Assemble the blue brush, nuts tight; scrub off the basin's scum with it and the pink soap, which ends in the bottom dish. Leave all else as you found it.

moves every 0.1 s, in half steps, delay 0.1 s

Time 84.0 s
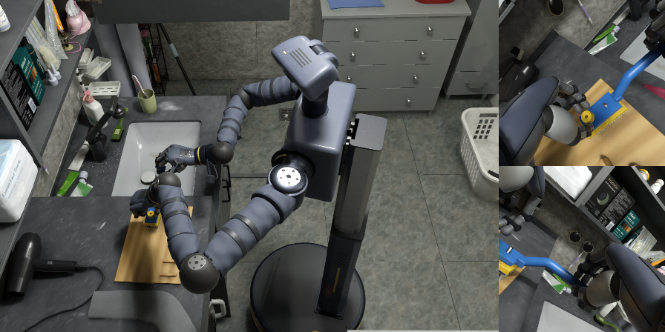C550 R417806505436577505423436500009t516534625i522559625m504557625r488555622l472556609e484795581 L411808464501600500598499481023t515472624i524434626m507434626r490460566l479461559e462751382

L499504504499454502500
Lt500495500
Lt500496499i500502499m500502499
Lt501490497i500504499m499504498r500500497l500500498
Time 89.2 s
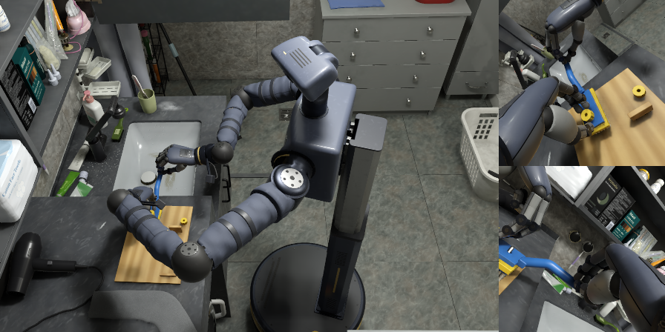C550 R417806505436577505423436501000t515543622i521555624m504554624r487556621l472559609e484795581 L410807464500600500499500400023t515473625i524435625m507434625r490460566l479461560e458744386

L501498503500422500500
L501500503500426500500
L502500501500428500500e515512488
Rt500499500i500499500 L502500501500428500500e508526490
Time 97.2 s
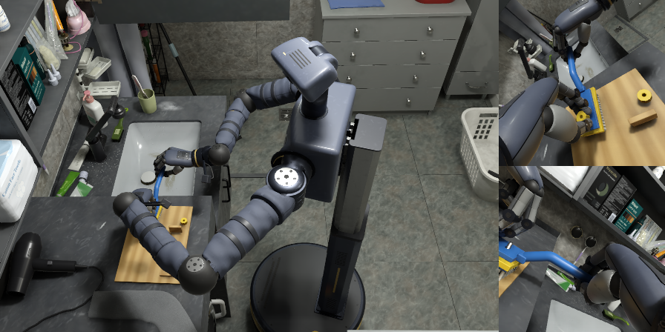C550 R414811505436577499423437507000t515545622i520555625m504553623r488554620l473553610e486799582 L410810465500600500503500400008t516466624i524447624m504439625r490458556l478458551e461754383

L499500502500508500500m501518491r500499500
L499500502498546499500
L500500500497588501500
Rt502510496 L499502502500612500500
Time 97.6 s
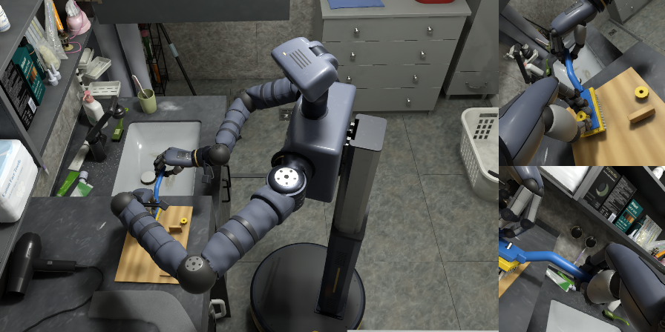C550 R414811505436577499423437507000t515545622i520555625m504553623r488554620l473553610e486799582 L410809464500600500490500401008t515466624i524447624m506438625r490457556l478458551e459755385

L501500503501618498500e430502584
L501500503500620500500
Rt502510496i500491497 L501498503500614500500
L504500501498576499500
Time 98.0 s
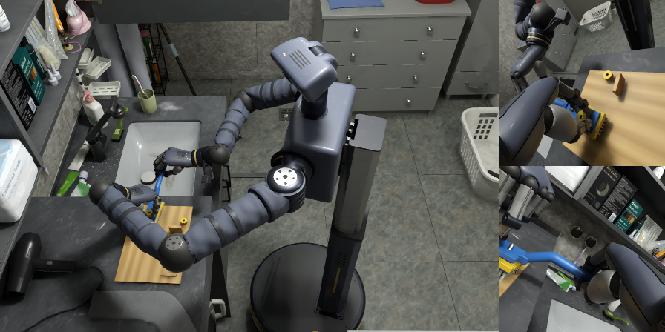C550 R413811505437577499423437507000t515546621i520554625m504553623r488554620l473553610e486799582 L410810464499600501419500441008t515466624i524448624m507438625r490457556l478458551e445756401

L502500501498532499500
Ri499490496l500499500
hold
Li497509496m498519490
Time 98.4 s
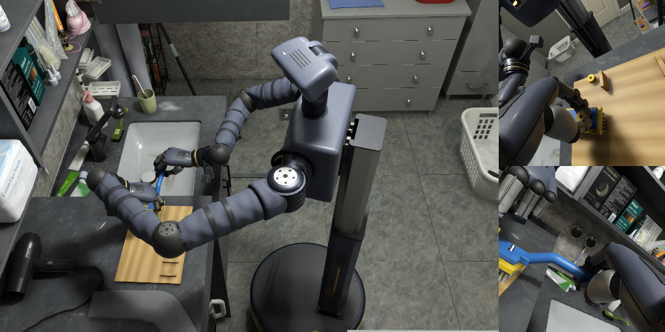C550 R414811505436577499423437507000t515546621i521554625m504553623r488554620l473553610e486799582 L410810465500600501404500472008t515466624i524448624m507438625r490457556l478458551e441757408

hold
hold
hold
hold
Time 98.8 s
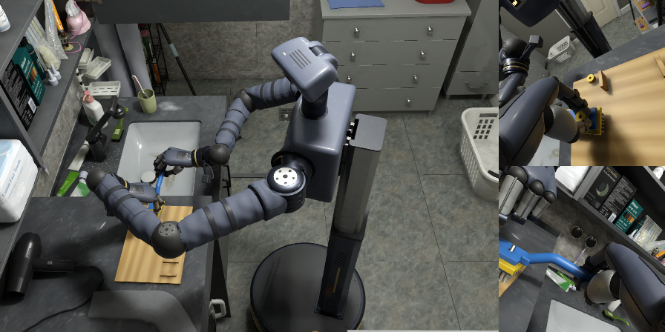C550 R414811505436577499423437507000t515546622i521554625m504553623r488554620l473552610e486799582 L410810465500600500404500472007t514465623i522447624m503438625r490457556l478458551e441757408

Rt501506498i500495498 Lt500483494i499506498m501512495
Rt500501500i500499500 Lt500498500i500501500m500501500
Rt500499500i500501500m500502500r500502500l500502500 Lt500501500i500500499m501500500
Rt500497500i500503500m500503500r500503500l500503500 Lt500499500i500500499m500501500
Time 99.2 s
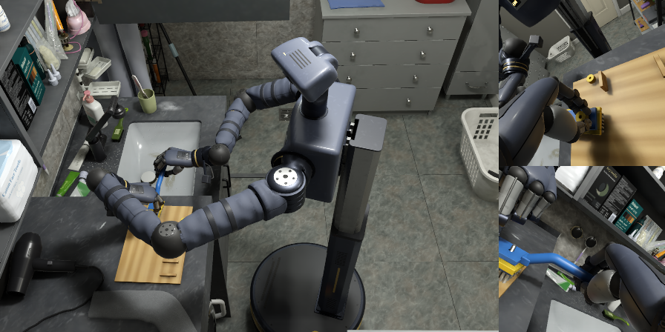C550 R414811505436577499423437507000t515545622i521554625m504553623r488554620l473552610e486799582 L410810464500600500404500472009t514466624i523447624m503437625r490457556l478458551e441757408

Rt500496499i500504499m500505500r500505500l500505500 Lt500498499m500501499
Rt500492501i500508500m500508501r500508501l499509500 Li500501500
Rt500485502i500511500m500511501r500510501l500516500 Lt501496500i501496502m503502499r500503510l501502508
Rt500486502m500510501r500509501 Lt502492499i500498501m503504499r500502508l501502507
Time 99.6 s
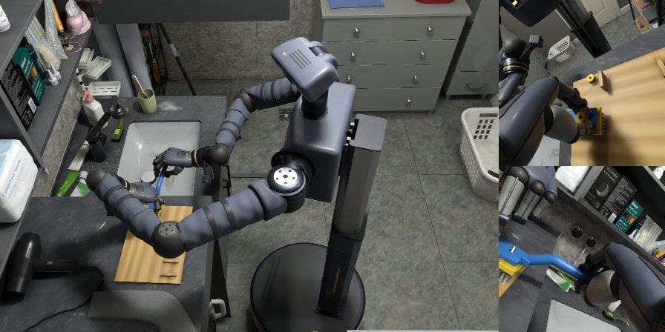C550 R414811505436577499423437507003t515541622i521559625m504558623r488559620l473557609e486799582 L410810465500600500404500472011t514468624i523446624m503436626r490457556l478458551e441757408

Rt500489501m500507501l501508500 Lt502488497i499502499m502507498r500501504l500501503
Rt500495501l500503500 Li499504498r500500497l500500498
Lt500493498i500502499m500507498r500500497
Rr500501500 Lt500495499i500501500m500505498r500500497l501499498
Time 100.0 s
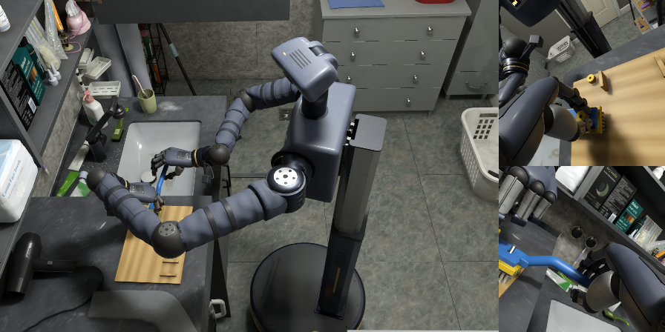C550 R414811505436577499423437507026t515526624i521568625m504568625r488568621l473570610e486799582 L410810465500600500404500472010t515465624i523445624m506436626r490459562l479460556e441757408

Lt500496499l500499498
R500502500 Lt500497499i500500501r500499498
R503500499 L501500498m500503499r500499500l500500501
R506496496502504501500e494494492 L499500496t500498499i500499500r500500501
R508490494502508501500 L498500493r500500503l500501502
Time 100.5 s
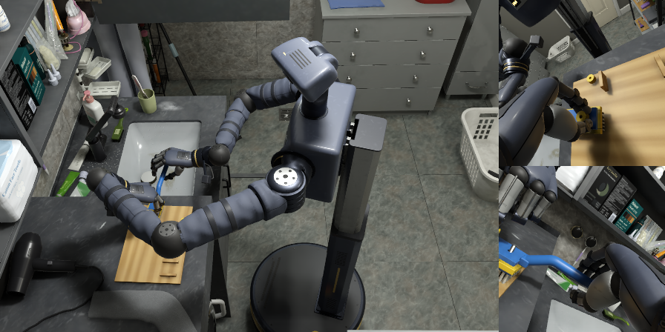C550 R414811505436577499423437507027t515526624i521568625m504568625r488569622l472571610e486799582 L410810464500600500404500472011t515466624i523444625m506436626r490459559l478459554e441757408

R511486493504510501500 L498500489l500501502
R512486491504510499500t500499500 L498500487r500500502
R509486493504510499500 L500498489t500495499i500501500m500504499
R508486494504510499500 L500498494t500497500m500502500
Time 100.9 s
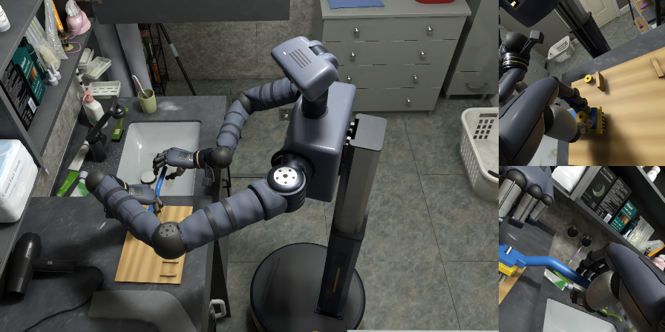C550 R416809504436577505424436510027t515526624i521568625m504568625r488569622l472571610e485799578 L410810462500600500404500472012t515467624i523444625m506436626r490459562l478461556e442756407

R510488495504510501500 Lt500499500i500501500m500501500r500500499l500500499
R508490494502508501500 L499496502t500502500i500498500m500499500
L500492506t500503500i500497500m500497500
L501490509500478500500t500500499i500499500m500500499
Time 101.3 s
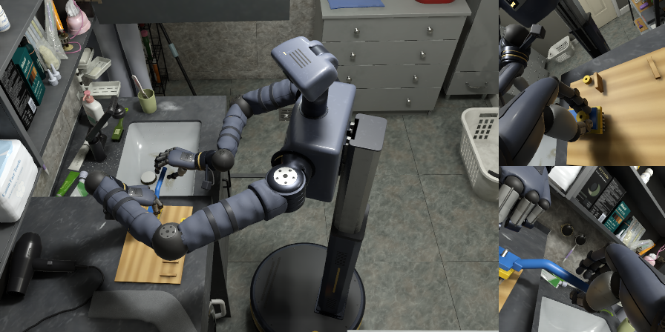C550 R418806503437577511425436514028t515525624i521568625m504568625r488569622l472571610e483799573 L410809462500600500404500472012t515467625i524444625m506435626r491459562l478461556e442756407

L502490507500434500500t500501500i500499500m500499500e524492455
L501494503500400500500t500504500i500496500m500497500e544494429
L501496498500386500500t500504500m500498500
L501498496500384500500
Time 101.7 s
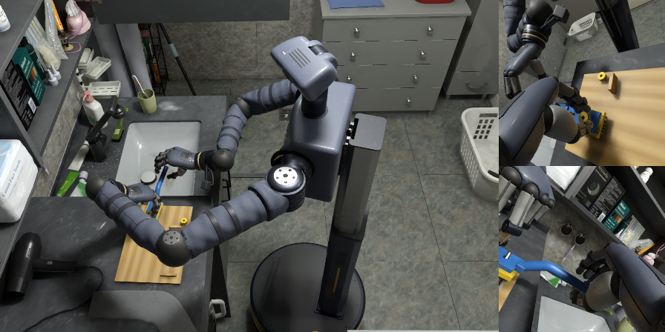C550 R418806503437577511425436514028t515525624i521568625m504568625r488569622l472571610e483799573 L410808463500600499424499435017t515469624i524442625m506433626r491459561l478461556e446755399

L501500498502384501500i500496500r500500502l500500502e571492419
L499498502502390501500
L501498503502402501500
L501500503502410501500
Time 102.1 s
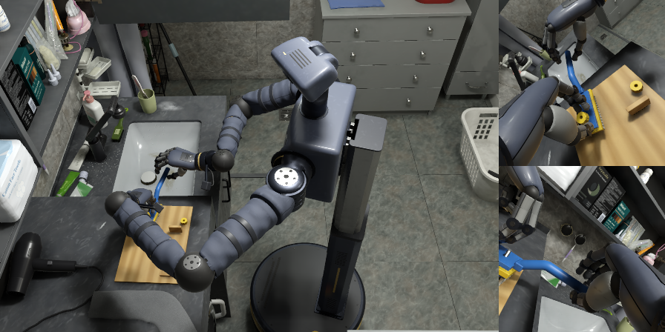C550 R418806503437577511425436514028t515525624i521568625m504568625r488569622l472571610e483799573 L410808463500600499497499400023t515472624i524436625m506432626r491459563l478461557e460754383

L500500500502416501500
L500500500502420501500
L501500503500420500500
L501500503500420500500
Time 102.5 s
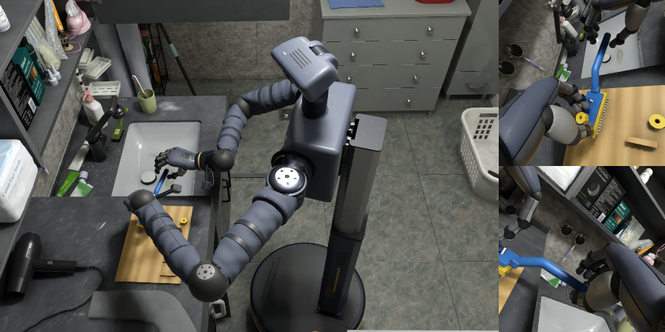C550 R418806503437577511425436514028t515525624i521568625m504568625r488569622l472571610e483799573 L410808463500600500556500417023t515472624i524435625m506432626r491459563l478461557e467754377

L499500502500418500500
Re500500500 L497500501500416500500e469522523
L498500499498404499500
L500502500498398499500
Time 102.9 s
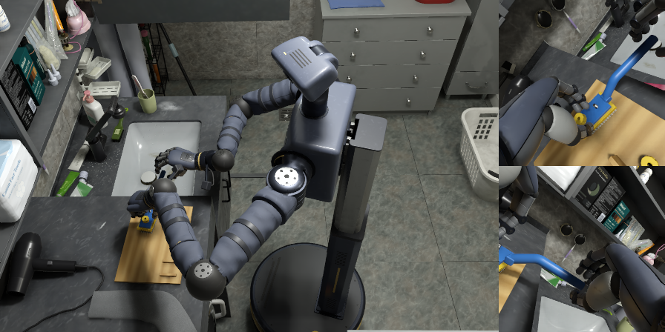C550 R418806503437577511425436514028t515525624i521568625m504568625r488569622l472571610e483799573 L410807463500600500593500463023t515472624i524435625m506432626r491459563l478461557e465755380

L497498501499432502500
L499500502500474500500
Li500499500m500501499r500501501
L503500497498500499500r500500502l501500501
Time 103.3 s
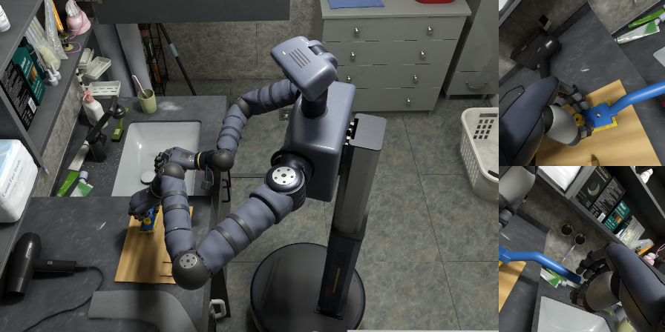C550 R418806503437577511425436514028t515525624i521568625m504568625r488569622l472571610e483799573 L409807463500600501599500511023t515472624i524435625m506432626r491459563l478461557e456758387

hold
Lm501501500r500500501
Ll500500501
hold
